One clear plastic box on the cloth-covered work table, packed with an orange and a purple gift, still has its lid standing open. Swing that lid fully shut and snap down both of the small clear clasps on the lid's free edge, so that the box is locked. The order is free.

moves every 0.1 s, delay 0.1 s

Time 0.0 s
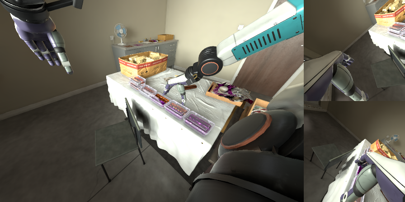C538 R526573352500600500431500572093t515490622i521603619m504605623r487605619l472601598e592474293 L429526334500600500569500428093t515510622i521397619m504395623r487394619l472398598e404501247

hold
Rt507504501i500503499m500501500
Rt534523501i501509496m500510498r500504498
Rt556553489i503523487m500522492r498514493l497504497
Rt550578469i505529479m500531485r497523486l494509493
Rt514585455i504525479m501534477r496528479l491515487
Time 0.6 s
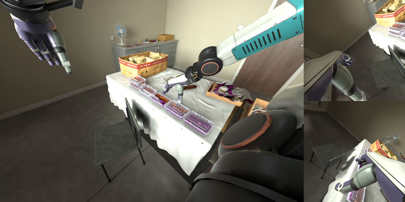C538 R526573352500600500431500572088t551513623i522615614m504616620r487611617l471603598e592474293 L429526334500600500569500428093t515510622i521397619m504395623r487394619l472398598e404501247

Rt483564462i503514486l492514485
Rt481531482i501503497m500508492r498510490l496505494
Ri500497503r499505494l498502497
Ri499484512m500493506r500499500l499499500
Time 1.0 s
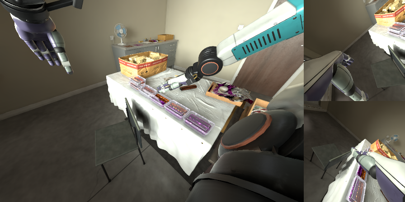C538 R526573352500600500431500573029t562599577i527639594m505648599r483638597l462618584e592474293 L429526334500600500569500428093t515510622i521397619m504395623r487394619l472398598e404501247

Rt501498502i498467515m500473516r501484512l501493506
Rt503496503i497459510m500458516r502465517l503478513
Rt504496503i498470504m500459510r503462512l505467512
Rt503497501i499486500r502466504l504471506
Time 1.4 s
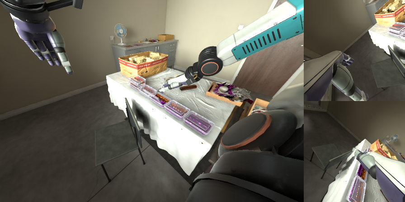C538 R526573352500600500431500572000t562598579i524606611m504621615r484622607l462609591e592474293 L429526334500600500569500428093t515510622i521397619m504395623r487394619l472398598e404501247

Ri500493499m500488499l503483501
Rm500493498r501489499
Rl501495499
R492505504500501500500e507514511
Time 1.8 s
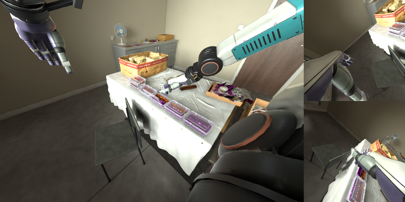C538 R526573352500600500431500572000t564596580i524589610m504595616r486589611l467580598e592474293 L429526334500600500569500428093t515510622i521397619m504395623r487394619l472398598e404501247

R480513512501504501500e515536527
R472519519502506502500
R467521523503506503500
R465522524503507503500 L500499499
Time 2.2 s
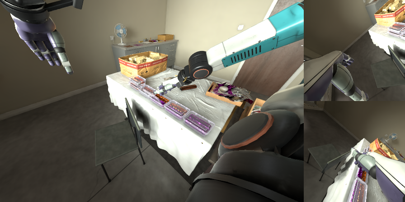C538 R518578357499600501435499576000t565595580i524589610m504593616r487587611l468577597e596487303 L429526334500600500569500428093t515510622i521397619m504395623r487394619l472398598e404501247

R465524524503507503500
R466526525503507502500
R467526525503507502500
R468527526503507503500
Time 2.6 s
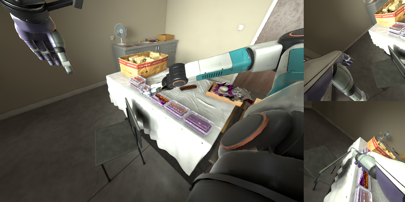C538 R503588368495600505444493582000t565595580i524589610m504593616r487587611l468576597e595518321 L429526334500600500569500428093t515510622i521397619m504395623r487394619l472398598e404501247

R469528527503507503500 L500499499
R471529527503507502500
R473530528504506502500e466553506
R476530528504506502500e468540504
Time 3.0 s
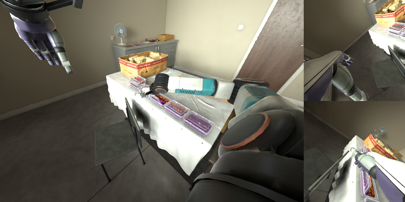C538 R489601381492599509454488588000t565595580i524589610m504593616r487587611l468576597e584553328 L429526334500600500569500428093t515510622i521397619m504395623r487394619l472398598e404501247

R482527525503505502500e473531501
R489521519502504502500
R495511509
hold
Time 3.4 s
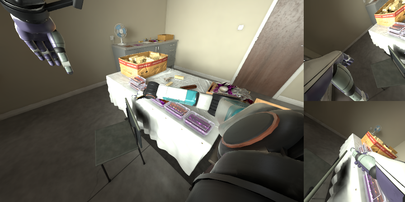C538 R481612392490599513461484591000t565595580i524589610m504593616r487587611l468576597e572568329 L429526334500600500569500428093t515510622i521397619m504395623r487394619l472398598e404501247

hold
hold
hold
R511499512501502500500
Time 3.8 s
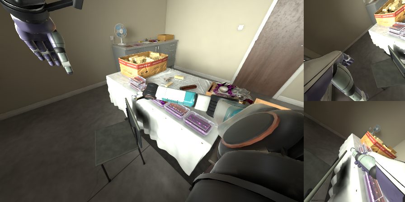C538 R481613392490598514462483591000t565595580i524589610m504593616r487587611l468576597e571568329 L429526334500600500569500428093t515510622i521397619m504395623r487394619l472398598e404501247

R523499524502504501500
R528495531502507503500
R529490534503509504500
R531491535503509503500
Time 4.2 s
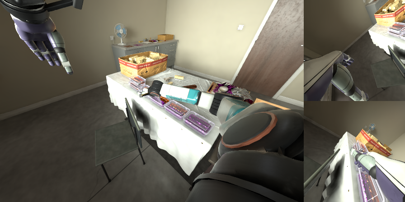C538 R490612403488598517470480593000t565595580i524589610m504593616r487587611l468576597e574566328 L429526334500600500569500428093t515510622i521397619m504395623r487394619l472398598e404501247

R532495535503508503500
R533502535503508503500
R534509533504509503500e502500500
R532518529504510503500
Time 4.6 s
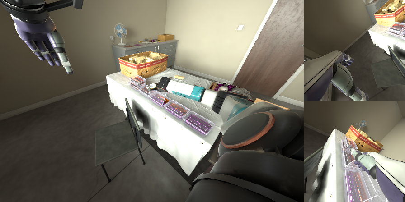C538 R505611419486596523483475595000t565595580i524589610m504593616r487587611l468576597e576563328 L429526334500600500569500428093t515510622i521397619m504395623r487394619l472398598e404501247

R529526526503510503500
R525532521503508503500
R523532516503506502500
R528519508
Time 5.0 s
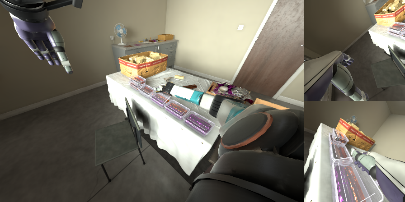C538 R518623430485595529497470595000t565595580i524589610m504593616r487587611l468576597e574568327 L429526334500600500569500428093t515510622i521397619m504395623r487394619l472398598e404501247

R536503501
R541495495
R541496491
R534499490
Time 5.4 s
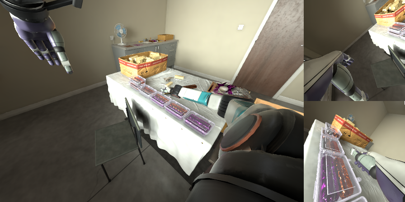C538 R534625430486594531498469595000t565595580i524589610m504593616r487587611l468576597e580565325 L429526334500600500569500428093t515510622i521397619m504395623r487394619l472398598e404501247

R525501492
R513501496
hold
R500500499
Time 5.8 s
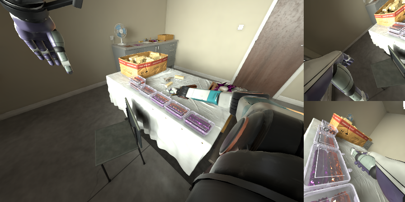C538 R543625427485594531498469595000t565595580i524589610m504593616r487587611l468576597e588559322 L429526334500600500569500428093t515510622i521397619m504395623r487394619l472398598e404501247

hold
hold
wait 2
R500512501500503500500
R500524502500506500500e487523498
